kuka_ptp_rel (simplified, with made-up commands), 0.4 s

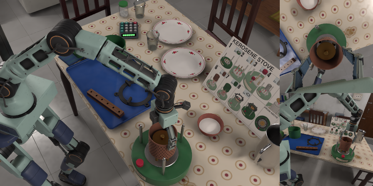R joints -16 46 -12 73 10 62 -45, 630 101 957, 1 0 -100, 75 -66 0, 112. Torso joints 368. Base. Camera 803 -515 1958, -26 60 -76, 93 38 -2

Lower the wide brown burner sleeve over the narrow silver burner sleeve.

PTP_REL {A1 0.17, A2 2.50, A3 0.46, A4 1.23, A5 0.42, A6 -3.72, A7 -0.27}
GRIP(102.6)
